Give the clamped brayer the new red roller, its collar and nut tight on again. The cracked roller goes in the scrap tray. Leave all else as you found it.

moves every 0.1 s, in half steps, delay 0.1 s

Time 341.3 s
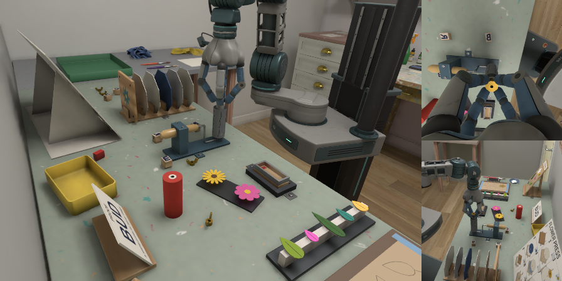C528 R508568438500600500599500510021t500480657i521500657m500520658r480500657e546498499

R500492502500450500500
R500494500500478500500
hold
hold
R504476498500506502500
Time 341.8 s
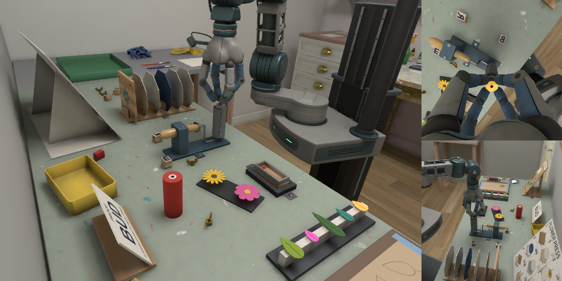C528 R508567438500600500595500533021t500480657i521500657m500520658r480500657e546498499

R510458495500516502500
R531470480500546500500t500507497i488500495m500486493r513500494
R549498465502578500500t500506497i490500496m500488494r511500495
R559516456502594500500t500507496i488500494m500486493r513500493
R563524456500598500500t500509496i486500493m500485493r514500493
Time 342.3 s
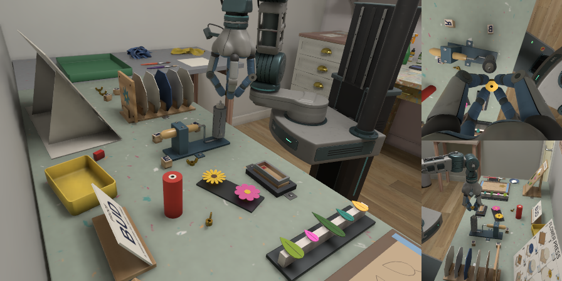C528 R517563431499600501598501482022t500479657i521500657m500520657r480500657e547497497

R557534462498600498500i485500493m500485492
R551546466498600498500e503510480
R540568473500596498500
R529588482500592500500
R513600489498584500500
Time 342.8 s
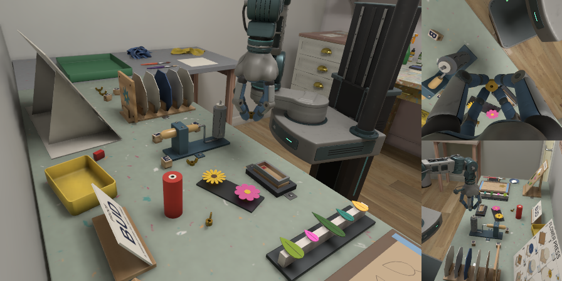C528 R529578423500600501548501412021t500479657i521500657m500519657r481500657e548499491

R502600498498570500500
R500584502498550498500
R500564500500534498500
R500542500500518500500
R498524502
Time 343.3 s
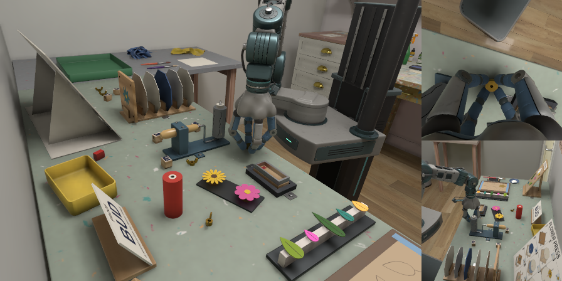C528 R530598422500600501507501400021t500479657i521500657m500519657r481500657e547502485

R498512502
hold
R500500500
hold
Rt500507497i489499495m500489495r511499495
Rt500502499i496500498m500496498r504500498
Rt500499500i501500500m500501500r499500500
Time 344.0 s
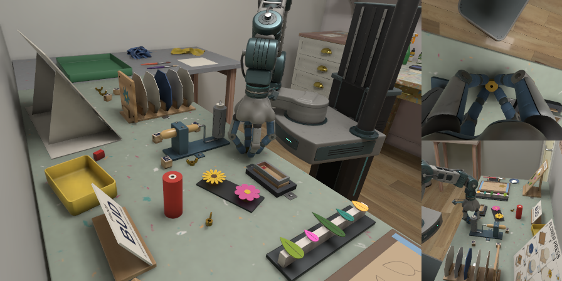C528 R530600423500600501507501400022t500478657i521500657m500520657r480500657e547502485

Rt500497500i503500500m500503500r497500500
Rt500495500i505500500m500505500r495500500
Rt500491500i509500500m500510500r490500500
R500496500t500494500m500511500
R500480500i504500500m500510500r492500500
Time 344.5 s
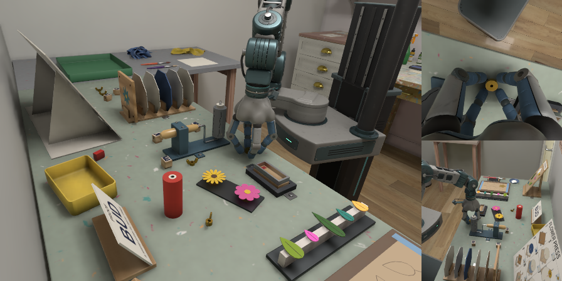C528 R530599423500600501507501400040t500470657i530500657m500529657r471500657e547502485

R500456500m500503500r497500500
R500428500m500499500r500500501
R498408502r501500500
R490396505m500498500
R479396515
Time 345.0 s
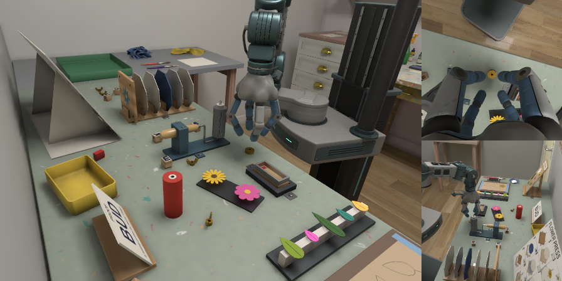C528 R529580423500600500507500400043t500469657i531500657m500531657r469500658e548499491

R460406527
R441422542
R424444553
R420468556
R437512546
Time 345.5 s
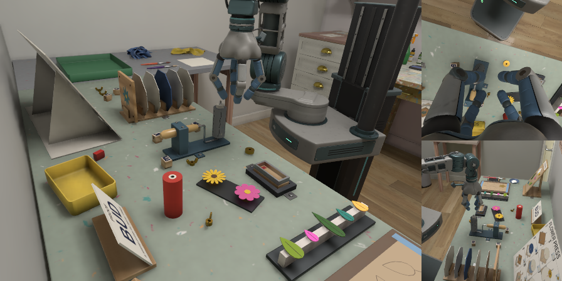C528 R513561434500600500507500400042t500469657i531500657m500531657r469500657e546497498

R462550527
R483558511
R496544502
R500522500
R500508500
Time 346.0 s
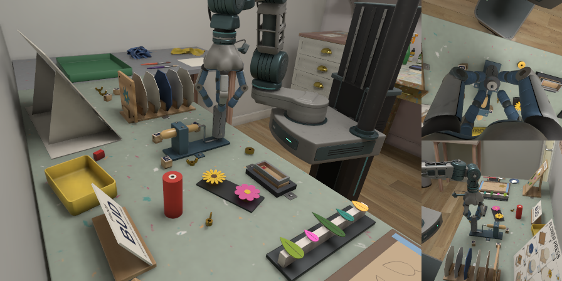C528 R508572438500600501507501400042t500469657i531500657m500531657r469500657e545498498

hold
hold
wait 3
Rt500504500i495500500m500496500r505500500
hold
Rt500504500i495500500m500496500r505500500
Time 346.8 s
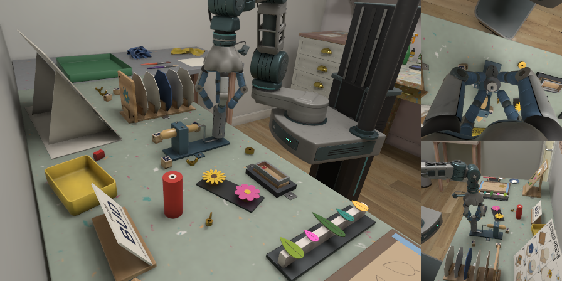C528 R508572438500600501507501400037t500472657i528500657m500528657r472500657e545498498

Rt500504500i495500500m500496500r505500500
Rt500504500i495500500m500496500r505500500
Rt500504500i495500500m500496500r501500500
Rt500505500i500500499m500501500
Rt500501499i496500498m500497498r505500498
Rt500502498i493500497m500493497r509500497
Rr508500497
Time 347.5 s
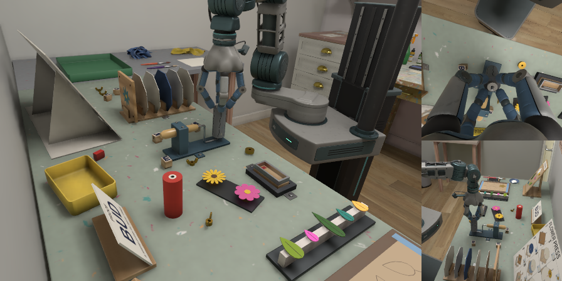C528 R508572438500600501507501400029t500477657i523500657m500525657r476500658e545498498

hold
Rm500496499r505500498
hold
hold
hold
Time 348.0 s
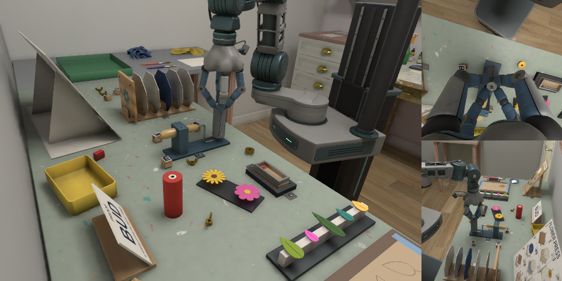C528 R508572438500600500507500400022t500479656i519500656m500520656r480500656e545498498

R500502500
hold
hold
hold
hold
hold
R500500500
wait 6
R500498500
hold
hold
hold
hold
hold
R500492500
R500484500
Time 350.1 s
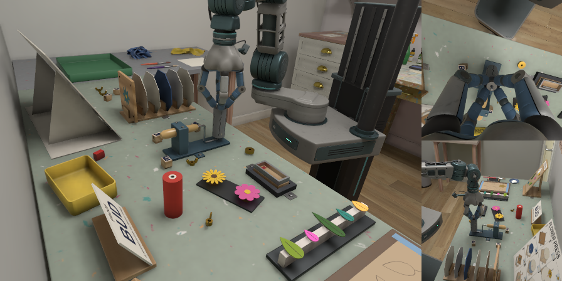C528 R508571438500600501507501400022t500479656i519500656m500520656r480500656e545498498

R500480502
R500484502
R500490500
hold
hold
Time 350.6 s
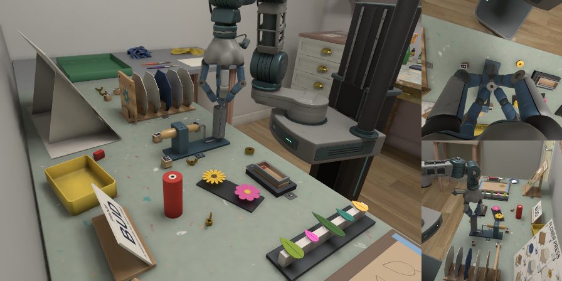C528 R508568438500600501507501400022t500479656i519500656m500520656r480500656e546498499

hold
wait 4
R500498500
R500482500
R504466496
R527470482
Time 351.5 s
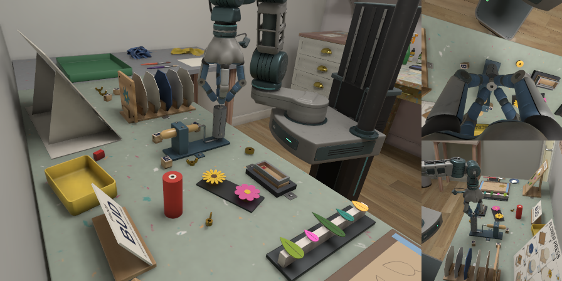C528 R508565438500600500507500400022t500479656i519500656m500520656r480500656e546498499

R551484466
R565506455500500500500
R572524449e507508480
R570540451
R561550458
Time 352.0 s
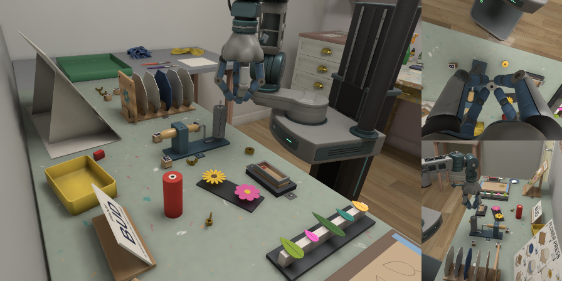C528 R523566427500600501507501400022t500479656i519500656m500520656r480500656e548498494

R538564473
R517572489
R504562498
R502544500
R500520500
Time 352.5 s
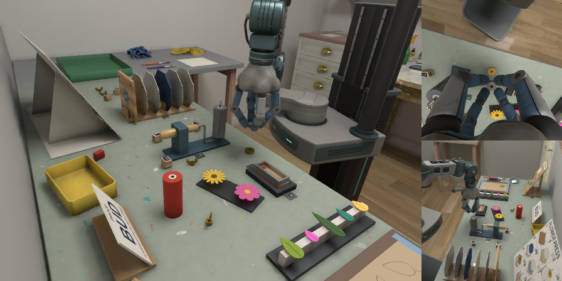C528 R530582422500600501507501400022t500479656i519500656m500520656r480500656e548500490

R498506502
hold
hold
hold
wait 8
R502518500
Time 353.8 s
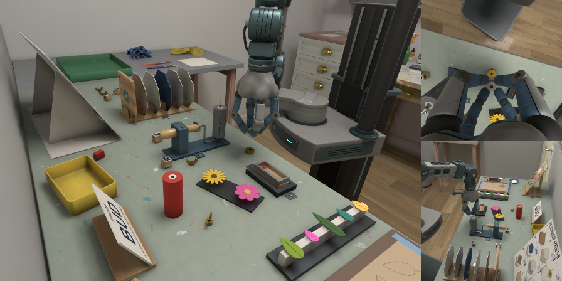C528 R530584423500600500507500400022t500479656i519500656m500520656r480500656e548500490

R502538502
R500552502
R500554502
R502542500498500500500
R502526500
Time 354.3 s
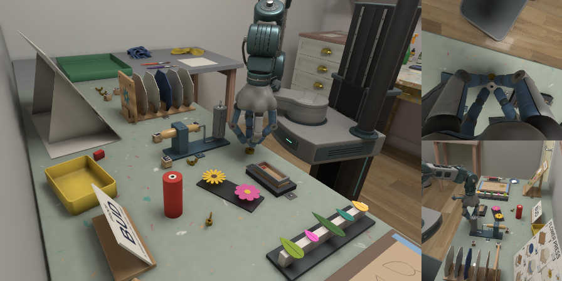C528 R530595423500600501507501400022t500479656i519500656m500520656r480500656e547501487

R500512502
hold
R500500500
hold
hold
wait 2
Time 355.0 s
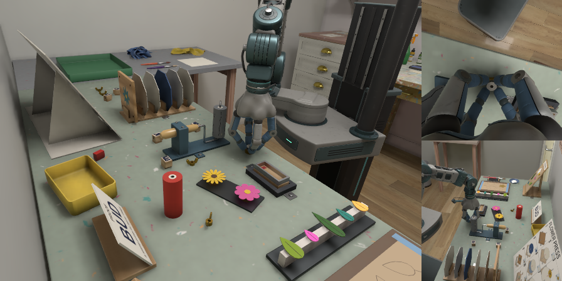C528 R530597423500600500507500400022t500479656i519500656m500520656r480500656e547501486

Rt500499501i499500500m500501500r501500500
Rt500493501i507500501m500508501r493500501
Rt500484501i517500501m500517501r483500501
Rt500482501i521500501m500519501r480500501
Rm500514501
R500496500r492500500
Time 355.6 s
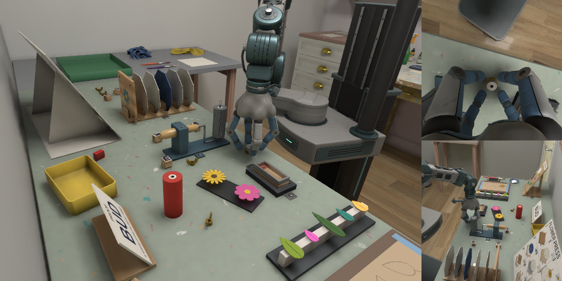C528 R530597423500600500507500400056t500462657i536500657m500537657r464500657e547501486

R500480500498500502500
R500458500494500504500
R500432502483500509500
R500414506475500514500
R495406516469498518500e539482599
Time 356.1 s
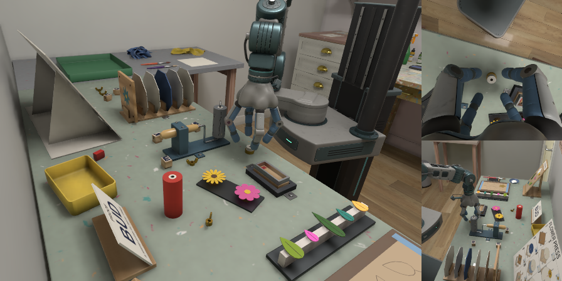C528 R530586423495599491507491401063t500459658i541500657m500541658r459500657e551498498

R486412523464494522500
R477424536464492524500
R467440548466490524500
R454460561468486526500
R445478570470482528500
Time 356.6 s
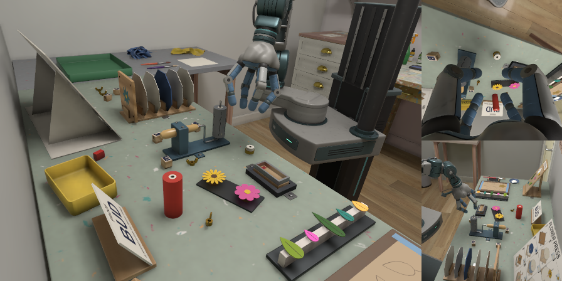C528 R523566431478589459519463409063t500459658i541500657m500541658r459500657e563496528

R441506564472484526500
R443530546476488524500
R457554513485492515500
R475568486
R487560479
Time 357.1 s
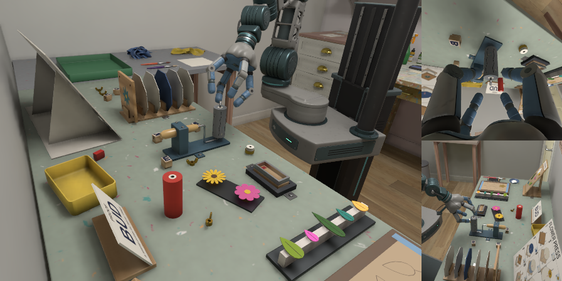C528 R510572442468573440537451421063t500459658i541500657m500541658r459500657e571496532

R493542485
R496522494
R498508496
hold
hold
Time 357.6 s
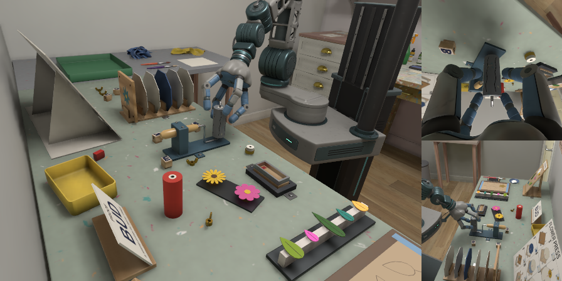C528 R508579439468573440537451421063t500459658i541500657m500541658r459500657e567496528

Rt500505500i495500500m500495500r505500500
hold
Rt500505500i495500500m500495500r505500500
Rt500505500i495500500m500495500r505500500
Rt500505500i495500500m500495500r505500500
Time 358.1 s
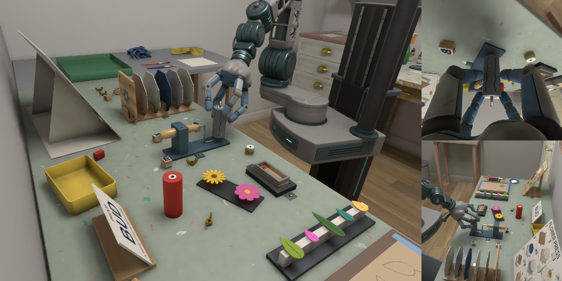C528 R508579439468573440537451421051t500465658i536500657m500535658r465500657e567496528

Rt500505500i495500500m500495500r505500500
Rt500505500i495500500m500495500r505500500
Rt500505500i495500500m500495500r505500500
Rt500500499i499500500m500499500r499500500
Rt500505498i494500498m500492497r507500498
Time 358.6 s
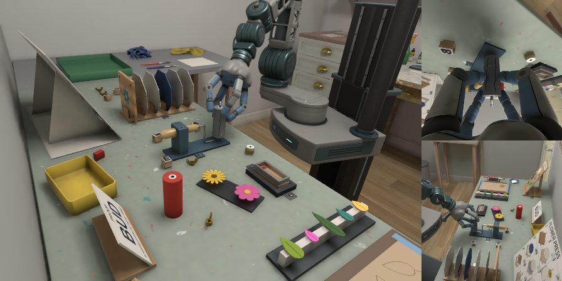C528 R508579439468573440537451421042t500470658i531500658m500531658r469500658e567496528

Rt500509496i487500494m500485494r514500494
Rt500513495i482500492m500480492r519500492
R500488500
R500466500m500482492
R502442500
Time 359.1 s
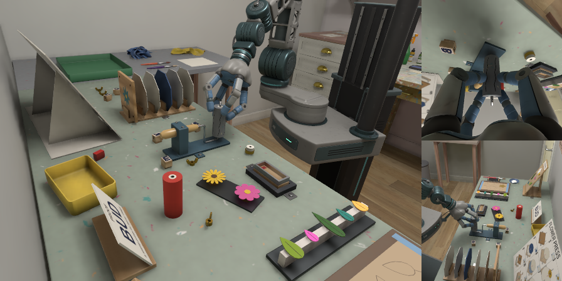C528 R508577439468574440537452421038t500472657i529500657m500529657r471500657e568496529

R502430500
R500424500e523500518
R500422500
R502422500
R498424498
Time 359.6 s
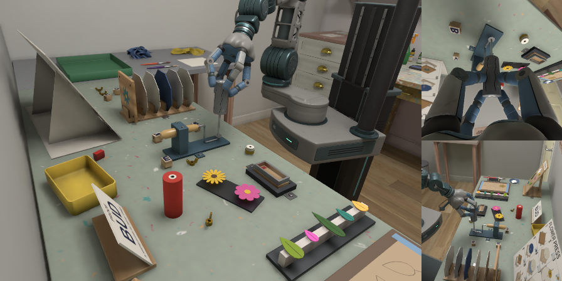C528 R509557439468574440537452421038t500472657i529500657m500529657r471500657e573497534

R487432487500502500500
R466444470500506500500
R443470452502510498500
R428498439502514498500
R421518432502516498500
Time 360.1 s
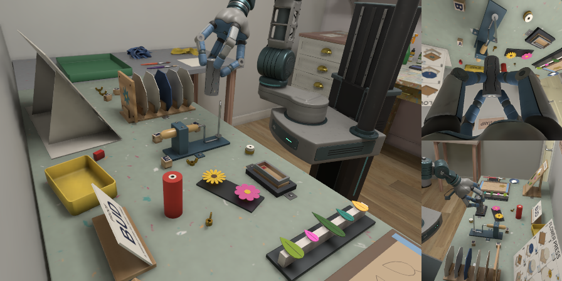C528 R498546430465575444531453418037t500472657i529500657m500528657r471500657e563496525

R419522432502516500500
R419522432500516500500
R419522432500516500500
R419524432502516500500
R419524432502516500500
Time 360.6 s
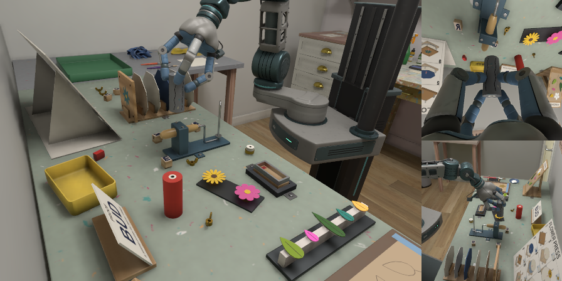C528 R476552412459577451518454413037t500472657i529500657m500528657r471500657e546498502

R419522432500516500500
R419522432500516502500e442534412
R419522432500516502500e442538410
R418524434500516502500e444542410
R419522432500516502500
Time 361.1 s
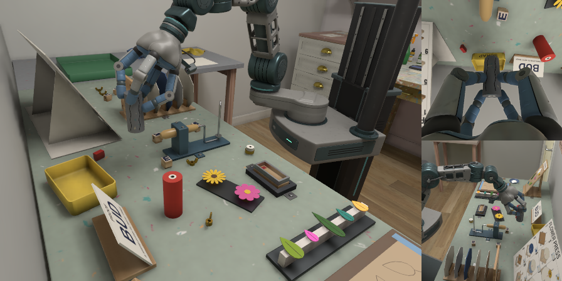C528 R454558394453578458505455411037t500472657i529500657m500528657r471500657e530507477

R419522432500516502500
R422528434500516502500
R430538441500514504500
R449542458498510504500
R473542478498506502500
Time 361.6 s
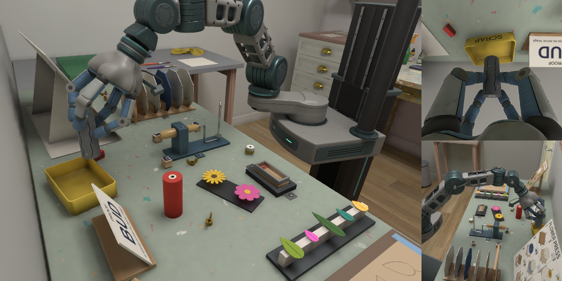C528 R436566379448578464495455411037t500472657i529500657m500528657r471500657e519517457

R490532495
R498516500
R500504500500500502500
hold
hold
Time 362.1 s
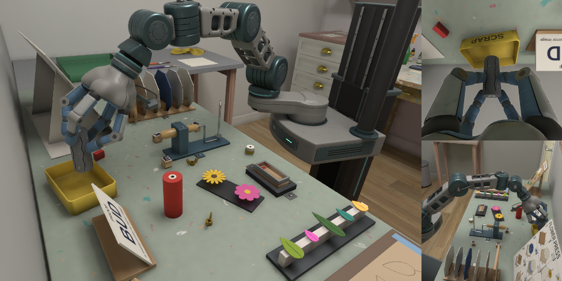C528 R434571377447577465493455411037t500472657i529500657m500528657r471500657e517521454

hold
R500498502
hold
Ri484499493r516499493
Ri484499493r516499493
Ri484499493r516499493
R500502500i484499493r516499493
R494518498i483499493r516499493
R488536493500500498500i483499493r516499494
R484548493i484499493r516499494
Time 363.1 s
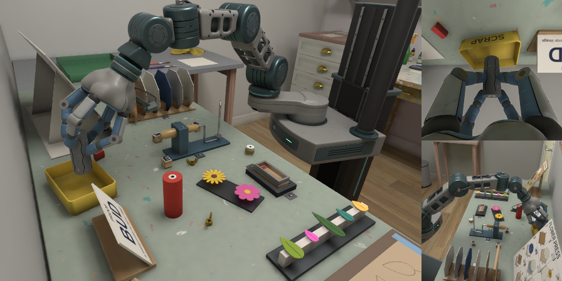C528 R433575377448578465493455411037t500472657i528500657m500528657r472500656e516522453

R486550493i484498493r516498493
R492540497i484498493r516498493
R498526498i484498493r516498493
R500512500i484498493r516498493
Ri484498493r516498493
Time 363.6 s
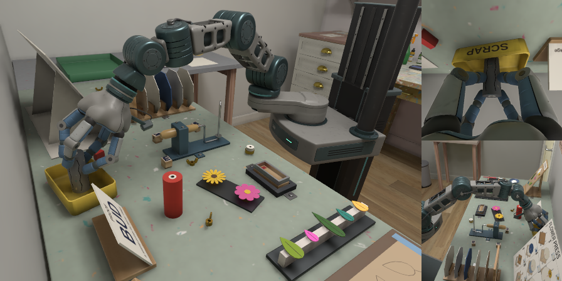C528 R431584376448578465493455411037t500472657i529500657m500528657r472500657e514526451

Ri484498493r516498493
Rt500511496i484498493r516498493
Rt500508497i487499495m500487495r512499495
Rt500503499i496500498m500496498r504500498
Rt500499500i501500500m500501500r499500500
Rt500497500i503500500m500503500r497500500
Rt500495500i505500500m500504500r496500500
Rt500491500i509500500m500509500r491500500
Rt500493500i507500500m500507500
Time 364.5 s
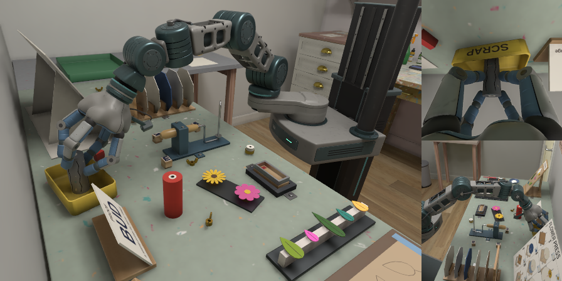C528 R431584376448578465493455411050t500465657i535500657m500534657r466500657e514526451

Rr496500500
R502496500
R506478502
R512456507e507488509
R521434512
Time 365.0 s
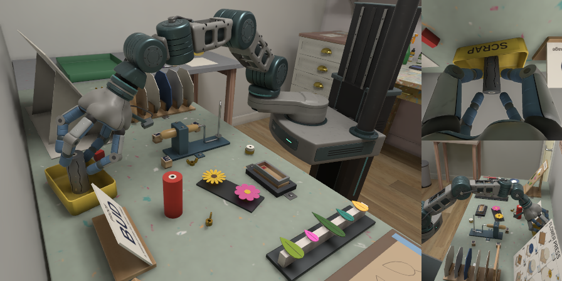C528 R432580377448577465493455411058t500461657i539500657m500539657r461500657e515524452

R535422517500498498500
R558424508500494500500
R578436502500490500500
R593450493500486502500
R599464489498486502500
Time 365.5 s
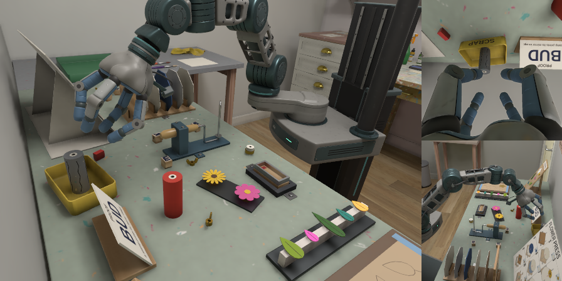C528 R449562378450577461500454411058t500461657i539500657m500539657r461500657e525513461

R603480483498484502500
R603494483498484502500
R599514485498484502500
R597534487498484502500
R591544486498484504500e532498522
